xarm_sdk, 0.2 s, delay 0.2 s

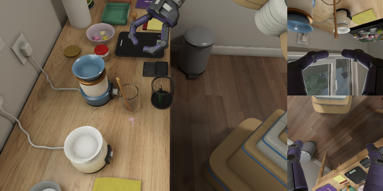R 280 48 307, 0 0 -100, 0 100 0, 126, tips 0 -74 146, 0 74 147. L 529 478 260, -7 82 -56, -99 -11 -3, 23, tips 0 20 130, 0 -20 131. Camera 194 740 639, 44 -36 -82, -65 -76 -1
right.set_servo_cartesian([280.0, 48.1, 307.1, 179.9, -0.2, -180.0])
right.set_gripper_position(850)
right.move_thumb(0.0, -74.4, 146.1)
right.move_index(0.0, 73.6, 146.7)
left.set_servo_cartesian([529.4, 477.6, 259.5, -176.7, 55.8, -81.2])
left.set_gripper_position(154)
left.move_thumb(0.0, 19.8, 130.5)
left.move_index(0.0, -19.6, 130.8)

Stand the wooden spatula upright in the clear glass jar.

finish()
